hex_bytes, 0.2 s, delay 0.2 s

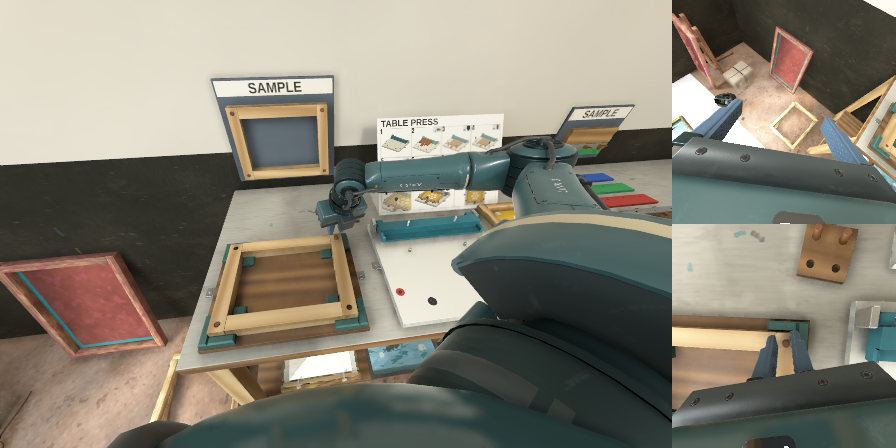R -1 431 473, -14 93 34, 92 0 38, 19. L -514 183 -97, -54 66 53, 75 9 66, 110. Base. Head -37 41. Camera 503, 0 66 75, 100 0 0

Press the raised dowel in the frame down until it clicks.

800800800800800800FF4800800800800800800000800800800800800
